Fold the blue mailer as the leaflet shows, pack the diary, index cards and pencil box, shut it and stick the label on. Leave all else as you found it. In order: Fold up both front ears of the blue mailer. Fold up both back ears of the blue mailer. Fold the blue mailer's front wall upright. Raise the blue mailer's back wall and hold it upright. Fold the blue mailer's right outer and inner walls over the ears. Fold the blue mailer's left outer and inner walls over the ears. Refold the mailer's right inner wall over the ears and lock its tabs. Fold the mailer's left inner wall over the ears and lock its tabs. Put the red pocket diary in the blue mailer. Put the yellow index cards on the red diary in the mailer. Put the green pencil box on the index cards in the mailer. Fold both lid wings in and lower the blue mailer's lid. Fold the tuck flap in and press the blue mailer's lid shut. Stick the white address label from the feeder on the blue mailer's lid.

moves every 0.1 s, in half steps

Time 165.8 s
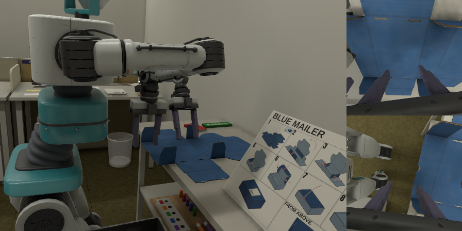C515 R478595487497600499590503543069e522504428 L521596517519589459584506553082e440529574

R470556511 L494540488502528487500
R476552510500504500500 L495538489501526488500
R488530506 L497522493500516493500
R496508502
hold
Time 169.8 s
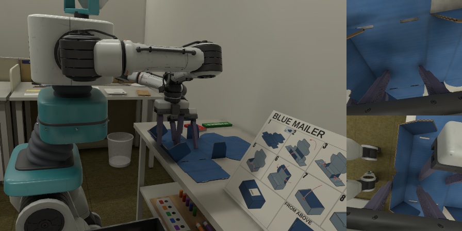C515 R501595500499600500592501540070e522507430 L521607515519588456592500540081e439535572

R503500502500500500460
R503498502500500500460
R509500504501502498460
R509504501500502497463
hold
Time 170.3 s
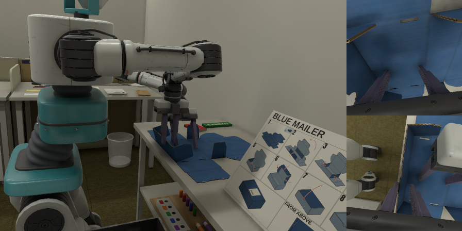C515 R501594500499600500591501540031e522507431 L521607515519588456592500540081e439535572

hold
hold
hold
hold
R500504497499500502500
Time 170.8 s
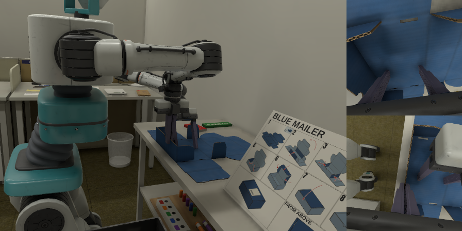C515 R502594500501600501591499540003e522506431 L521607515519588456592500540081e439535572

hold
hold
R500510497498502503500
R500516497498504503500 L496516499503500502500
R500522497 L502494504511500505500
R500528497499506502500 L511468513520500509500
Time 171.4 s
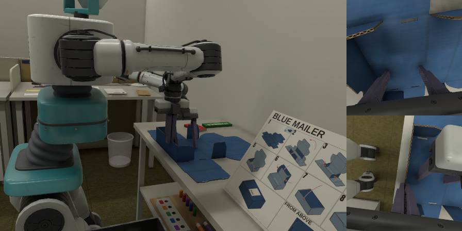C515 R502594500501600501592499540003e521506431 L521605516516591461592500540082e441534571

R498530496 L525444530526500511500
R498530496498504503500 L531446549530500514500
L535468569531500512500
L536490584531498512500
L535502593531498515500
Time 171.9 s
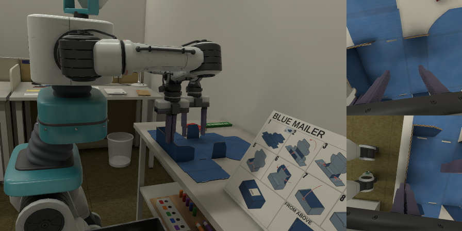C515 R502594500501600501592498539003e521506431 L530596533505599488591500540082e454523565

L530504592530500514500
L516506585520500507500e519482484
L500508573
L491508562
L487510547500500500500
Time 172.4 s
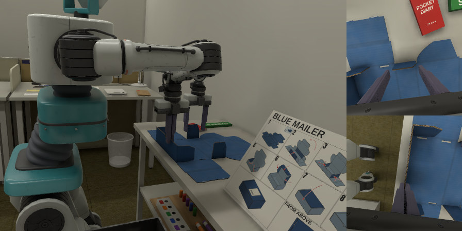C515 R502594501501600501592498539003e521506431 L530597553500600500591500541082e457520562

L492506526
hold
hold
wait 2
L503504502
hold
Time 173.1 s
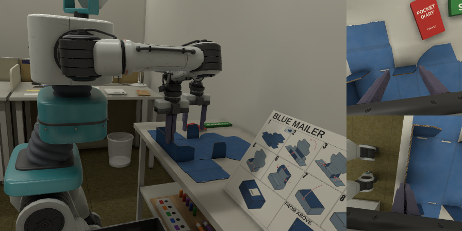C515 R502594501501600501592498539003e521506431 L530597555500600500591500540082e456520564

L503506502
hold
hold
L502502501
L498502499
L492502497
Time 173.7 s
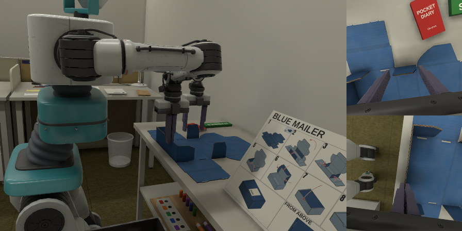C515 R502594501501600501592498539003e521506431 L530597555500600500591500540082e456520564

L486498495
L483488496
L480482493
L475482490
L468484487
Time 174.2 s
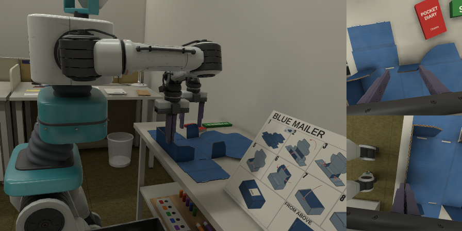C515 R502594501501600501592498539003e521506431 L525593553502600501591498540083e451518568

L462488485
L468494487
L479504492
L486512495497500508500
hold
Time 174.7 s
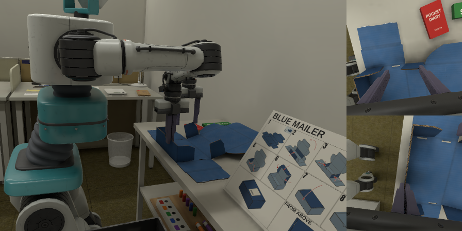C515 R502594501501600501592498539003e521506431 L521589551503600501591496541084e447517572

hold
hold
L491510496
L486506495e503494500
L474502489496500509500
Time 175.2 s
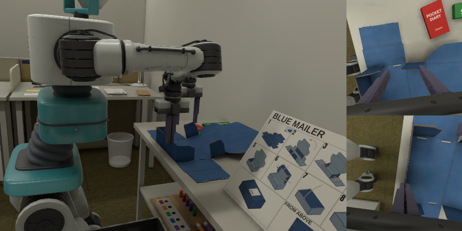C515 R502594501501600501592498539003e521506431 L520587551503600501591497541084e447516572

L460502484
L452506481495500511500
L460510484495500514500
L496510499496500509500
L533512516498500503500
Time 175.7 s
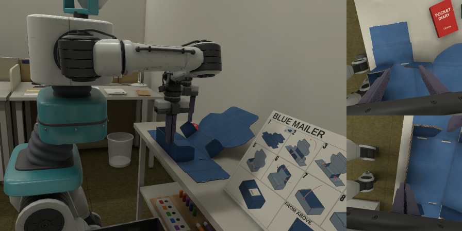C515 R502594501502600501592498539003e521506431 L515586548499600500591501541082e444515574

L545518522500500500500
L542524520500500500500
L539528518500500500500
L537532517
L536536515
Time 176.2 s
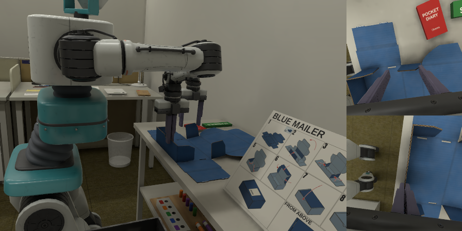C515 R502594501501600501592498539003e521506431 L526592553500600500591500541082e451518568

L531536515
L520524509
hold
hold
hold
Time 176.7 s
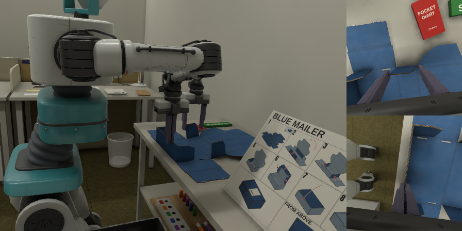C515 R502594501501600501592498539003e521506431 L529596555500600500591500541082e455520564

hold
L491502499
L482500495e483492517
L475490490
L474480489
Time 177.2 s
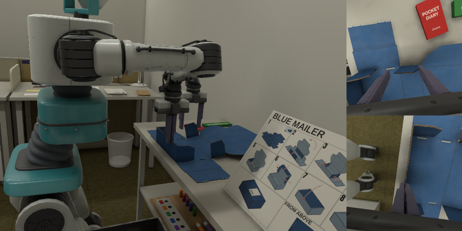C515 R502594501501600501592498539003e521506431 L525593553501600501591499541083e452519568

L469480485
L466482486
L464486485498500506500
L462492485497500508500
L460498484496500509500
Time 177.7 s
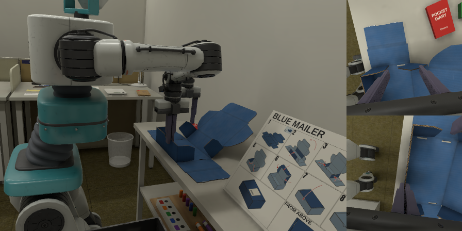C515 R502594501501600501592498539003e521506431 L516588549500600500591500541083e446516573

L457502482495500511500
L455508480
L457514482
L460522484500500500500e474500516
L466528486501500496500e471502516
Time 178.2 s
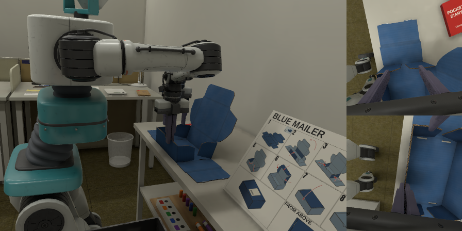C515 R502594501501600501592498539003e521506431 L505589544500600500591500541082e439516577

L477530491501500498500
L486530495499500502500
L494524498
hold
hold
R498516496
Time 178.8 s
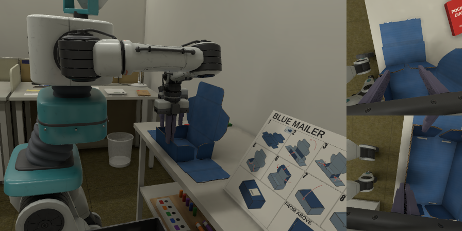C515 R502594500502600501592498539003e521506431 L503590543502600501591498541081e436517579

R498506496498504503521
R498502496
hold
R500502497
hold
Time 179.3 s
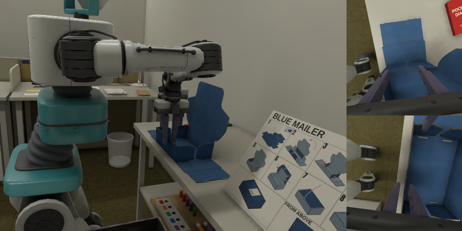C515 R502594500501600500592499538024e522506430 L503590543501600500591499541081e436517579

hold
R502498501499500502500
R503474502499494502500e500476497
R507450500500486500500e501464491
R516448487500476500500
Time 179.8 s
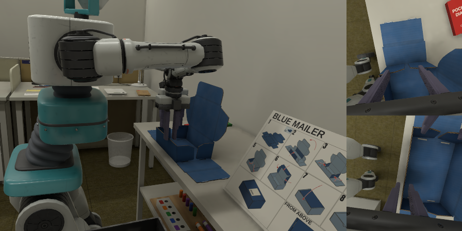C515 R502588500500600500590500543024e522502430 L502590543501600500591499541081e436517579

R526460474500468500500
R531478463500462500500
R534492455499462502476
R536500452499462502500
R536502452500462500500
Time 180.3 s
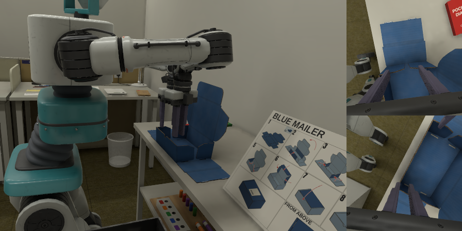C515 R511582489500600501571500571021e525499417 L502590543501600500591499541081e436517579

R536502452498462499500
R536502452497462500500
R536502452499464502500
R535504451500464500500
R536504452498462499500
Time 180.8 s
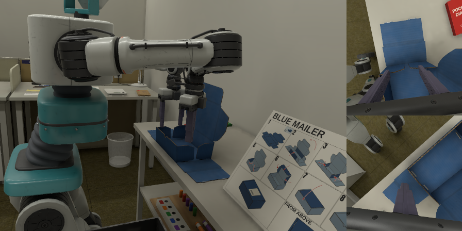C515 R520582475500600501541499591000e527500402 L502590543501600500591499541081e436517579

R540506454497462500500
R540514457499462502500
R542520458500462500500
R543524464500462500500
R543528467498462499500e497506476
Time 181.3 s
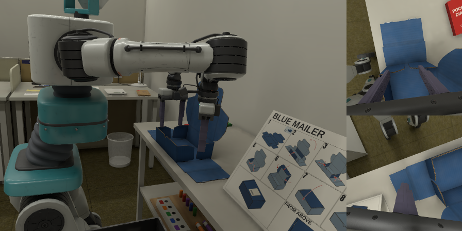C515 R531586463500600501506499600000e527503390 L502590543501600500591499541081e436517579

R545530468498462499500
R544530470500462500500
R541534470500462500500
R538536473500464500500
R528544481500470500500
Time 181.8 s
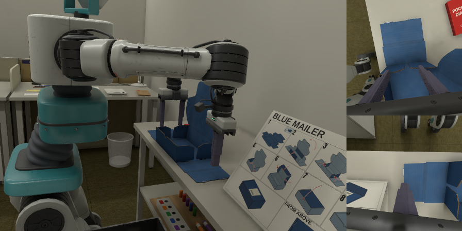C515 R543595455500600500470500595000e526507384 L502590543501600500591499541081e436517579

R518548488498476499500
R509534494498486499500
hold
hold
hold
hold
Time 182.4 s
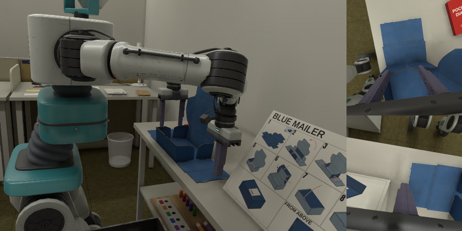C515 R545602453500600500459500591000e526510384 L502590543501600500591499541081e436517579

hold
R502502504
hold
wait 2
R500520500
R502536501
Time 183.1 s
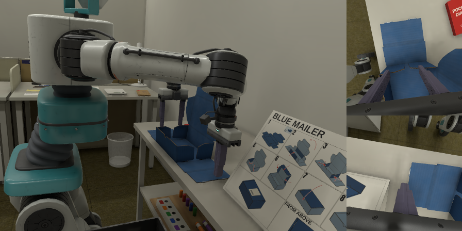C515 R545603453500600500459500591000e526511385 L502590543501600500591499541081e436517579

R502536501
R502524501
R499512509
R496502517
R494486515
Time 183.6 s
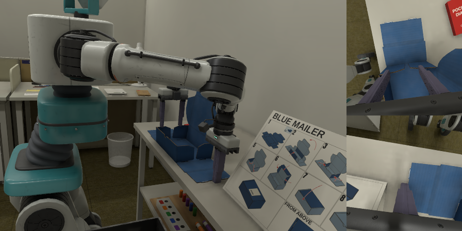C515 R545608454501600499460501591000e527513387 L502590543500600500591499541081e436517578

R494470515
R492458521
R489456526
R487458532
R488466528
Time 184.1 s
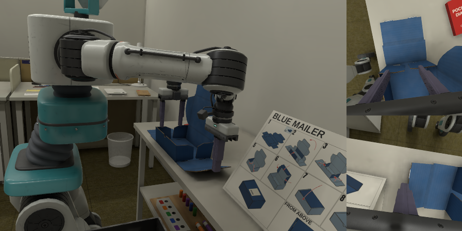C515 R543598457501600499460502591000e527509388 L502590543500600500591499541081e436517578

R502500501e500496493
R512536472e496508475
R514556470
R508556486
R502536501
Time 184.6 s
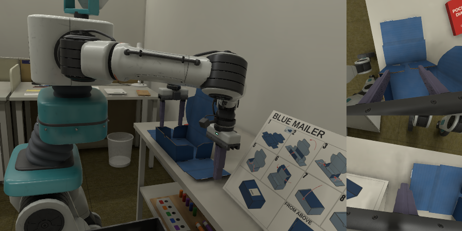C515 R545605453500600500459500591000e527512386 L502590543500600500591500541081e436517579

R497508510
R496478517
R495456518
R490442525
R485434538
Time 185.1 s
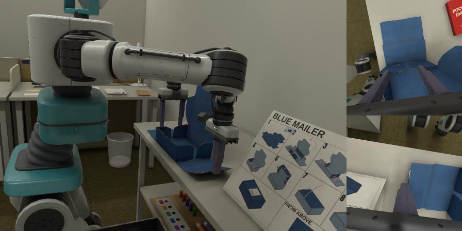C515 R544601456501600499459501591000e527509388 L502590543500600500591500541081e436517578

R476430554
R471430568
R469442576
R470458574502500501540
R477472557502500501540
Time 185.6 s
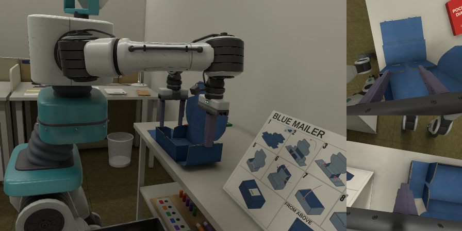C515 R536583474500600499459501591000e528502401 L502590543500600500591500541081e436517578

R485484536500500500540e498484528
R490492525500500500540
R491498523502500501540
R490504525502500501540
R490512527500498500521
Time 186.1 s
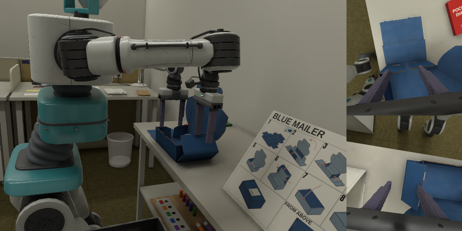C515 R532580481500600500460500591082e527500408 L502590543500600500591500541081e436516578

R484528540
R480544549
R482544543
R489538529500500500468
R494534515
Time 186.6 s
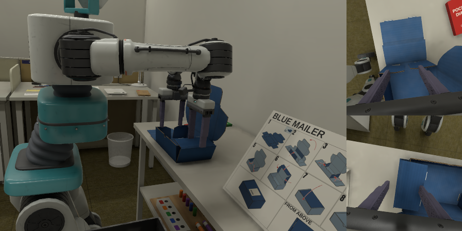C515 R528589492500600500459500591084e526506418 L502590543500600500591500541081e436516578

R499532504
R503536495
R503540495
R501546498
R500556503
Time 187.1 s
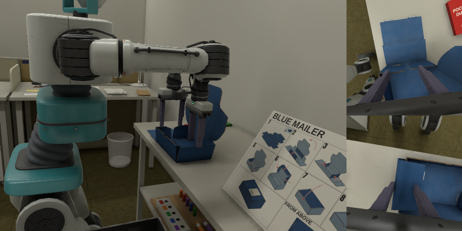C515 R527591493501600500459500591055e525507421 L502590543500600500591500541081e437516578

R497570508
R505506503499500502500 L505506503
hold
R506504502503500502500
hold
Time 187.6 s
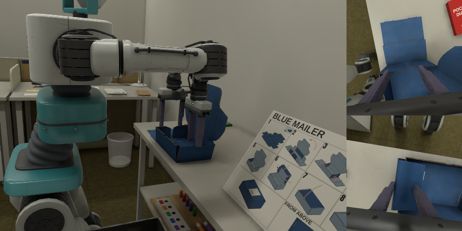C515 R527590494501600497459503591053e524507423 L502590543500600500591500541082e437517578

hold
R501508498 L500506500
R501508498 L501506498
L500506500
R501508498500500500503
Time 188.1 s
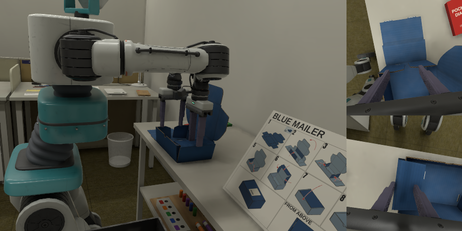C515 R528590494501600499459502591052e525507422 L503590543500600500591500541082e437516578

R502508497504500501512
R505510493511500505500
R507512490519500508504
R506510492525500510500
R505508496528500512500
